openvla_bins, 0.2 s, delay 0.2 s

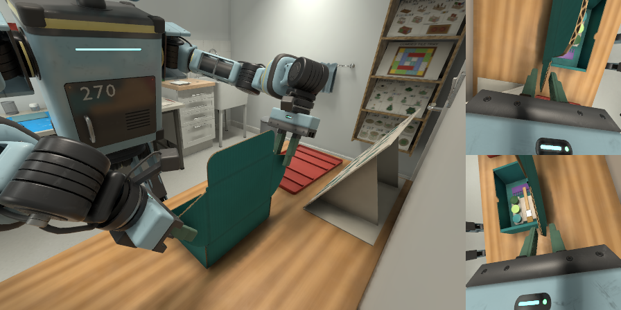R -87 130 375, 43 50 75, 70 34 -62, 24. L 124 10 545, -24 94 22, -68 -33 65, 24. Base. Camera 442, 1 -89 -45

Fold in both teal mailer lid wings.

128 128 128 128 128 128 1 128 128 128 128 128 128 0 128 128 128
